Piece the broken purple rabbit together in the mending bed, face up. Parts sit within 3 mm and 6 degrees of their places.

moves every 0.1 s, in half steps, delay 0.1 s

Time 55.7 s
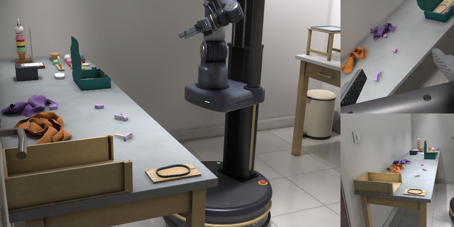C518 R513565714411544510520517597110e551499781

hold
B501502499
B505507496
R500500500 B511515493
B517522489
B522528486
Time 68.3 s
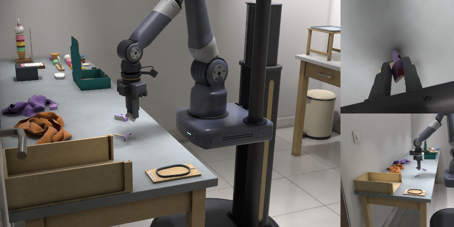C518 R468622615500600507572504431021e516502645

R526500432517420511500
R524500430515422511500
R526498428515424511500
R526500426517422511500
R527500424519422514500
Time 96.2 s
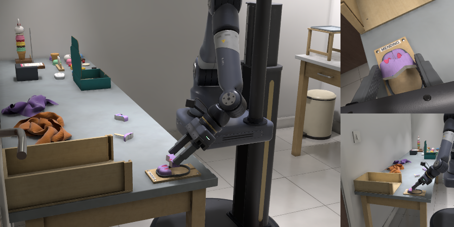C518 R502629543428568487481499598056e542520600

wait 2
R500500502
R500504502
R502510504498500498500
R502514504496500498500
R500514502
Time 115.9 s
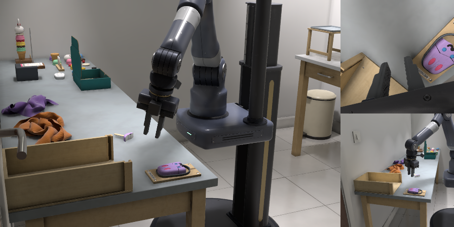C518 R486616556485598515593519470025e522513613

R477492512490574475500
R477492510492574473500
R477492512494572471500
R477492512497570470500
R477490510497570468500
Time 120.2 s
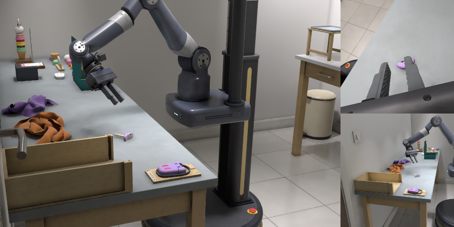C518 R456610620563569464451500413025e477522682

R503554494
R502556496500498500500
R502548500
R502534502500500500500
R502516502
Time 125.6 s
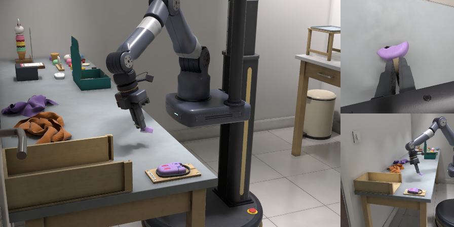C518 R476626599528596504572481433009e496526660

R537496461496428524500
R538496459498426524500
R536496457498426524500
R538496455500428524500
R538498455504426524500
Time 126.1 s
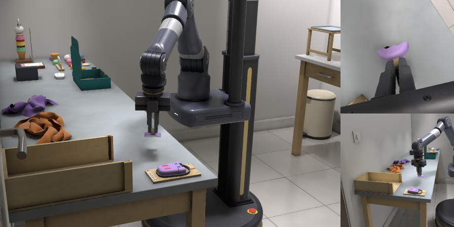C518 R487625585496599510600504504009e509528653

R538498455506426525500
R538498455506428525500
R540498451508428527500
R540500449512428527500
R542500449514430527500
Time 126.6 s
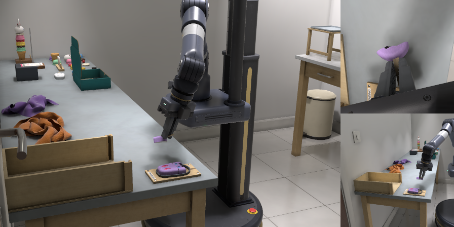C518 R498625572466594504570523568009e522532647

R542502449516430529500
R542502449515432531500
R543504447517432534500
R543506447519434534500
R540510453519442532500
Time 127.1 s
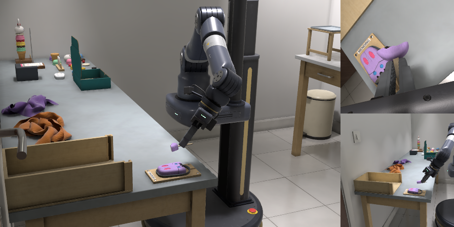C518 R509625559444582489512521597009e535541641

R533514463518454528500
R522516474514466521500
R513516483511476515500
R507510493505488508500
R502504498
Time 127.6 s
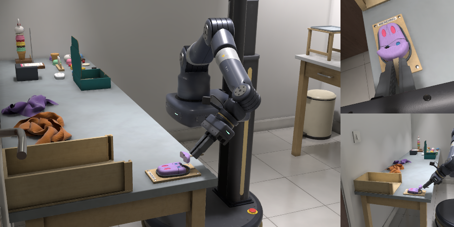C518 R517630549433570476469503595009e543550638

hold
R500498502500500500500
hold
R500500502
R498508502
R496514504500498502500
R496516504
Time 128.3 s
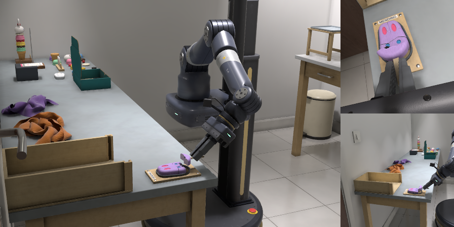C518 R517632549432569476468502595009e544551637

R498514502
R496512502
R494510499
R496510500
R498510502
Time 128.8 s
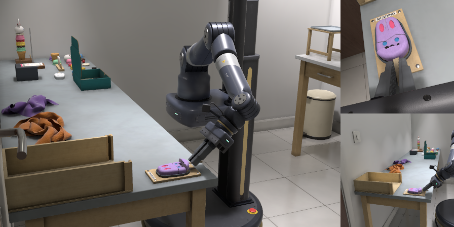C518 R516636548432569475467501594009e543553636

R500508502
R500506502
R500504502
R500504502
hold
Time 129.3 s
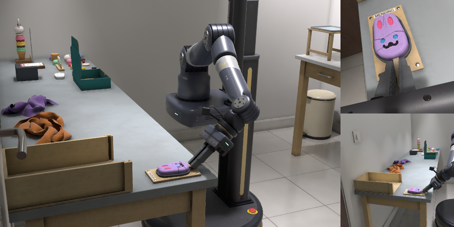C518 R516638548432569475467501594009e543554635

hold
R500500502500500500508
hold
hold
hold
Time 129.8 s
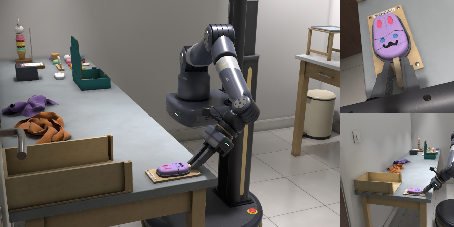C518 R516638549432569475467501594017e544555635

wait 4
R498500502
hold
hold
R498492502
R498482502
R498472500
R500464500500500500540
R504450502500500500540
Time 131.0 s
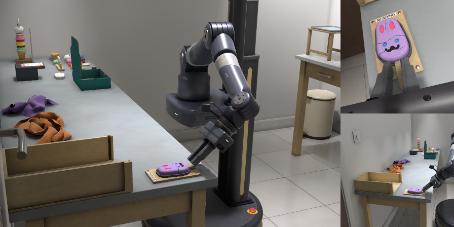C518 R516634548432569475467501594017e543553636

R508440505500500500540
R515432509498500500540
R523430510500500500540
R525434510500500500533
R523446510
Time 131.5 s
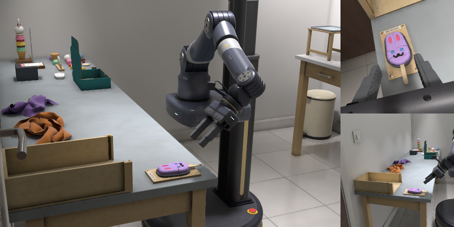C518 R520617550432569475467502594060e544544641

R517462510
R511476507
R506488503
hold
hold
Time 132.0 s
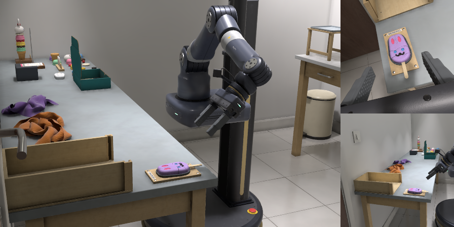C518 R524609551432569475467502594079e546540644

hold
hold
hold
hold
hold
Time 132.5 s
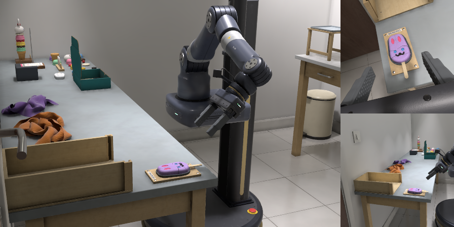C518 R524610551432569475467502594079e546540644

hold
hold
hold
hold
hold
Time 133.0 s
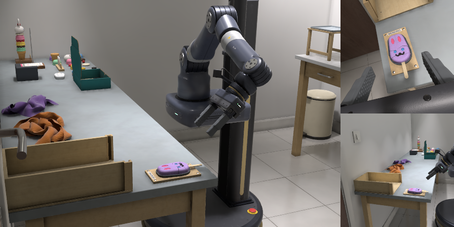C518 R524610551432569475467502594079e546540644

done
